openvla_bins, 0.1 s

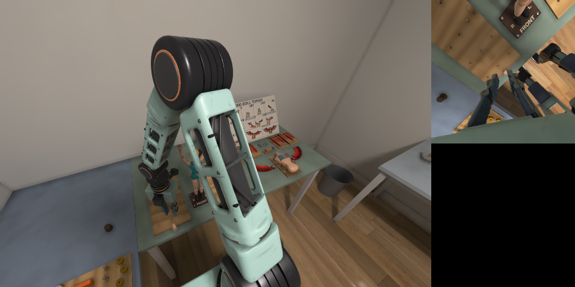R -191 286 675, 1 77 63, 99 7 -10, 26. Base. Camera 765, 0 -77 -64

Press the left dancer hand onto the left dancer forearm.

128 133 130 128 106 110 48 128 128 128
